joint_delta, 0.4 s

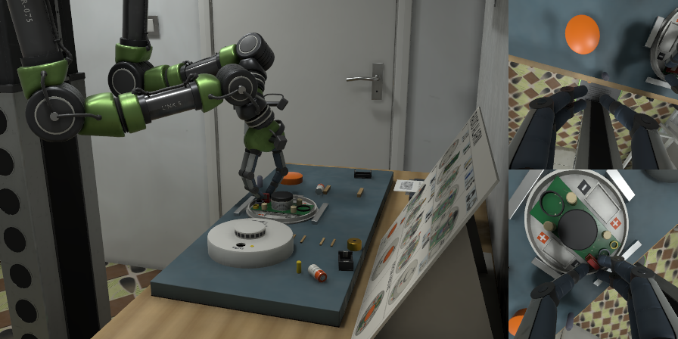R joints -34 0 102 6 -67 164, 437 22 59, -1 -11 -99, -66 -75 9, 11, tips 0 -15 146, 12 15 147, -12 12 146. L joints 1 -16 123 40 -98 108, 366 156 107, 0 0 -100, 17 -98 0, 17, tips 0 18 146, 12 -17 146, -12 -17 147. Torso joints 761. Base. Camera 798 -1022 431, -33 90 -28, 94 33 -3

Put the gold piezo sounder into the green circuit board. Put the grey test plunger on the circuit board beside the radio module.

R512508525509464487502t500499500i500500500m500502500 L446512472458517464501t500500500i500500500m500500500 B500500500
